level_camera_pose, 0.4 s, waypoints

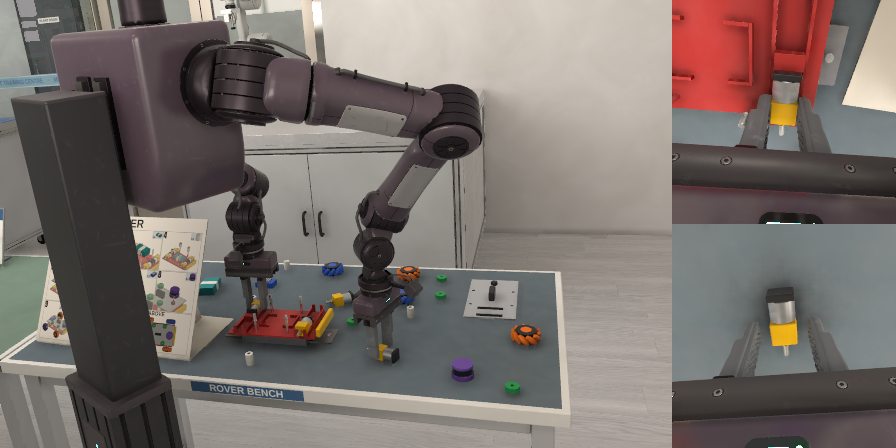R 32 655 1152, 0 100 0, -55 0 -84, 44. L -238 628 1342, 0 100 -1, -96 0 28, 23. Base. Camera 1482, -3 32 95, 100 9 0
R508664538500600500445500416044 L441657585500600499404500528023 B500500500

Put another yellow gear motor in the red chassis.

R508664538500600500445500416004 L441657586500600499404500528033
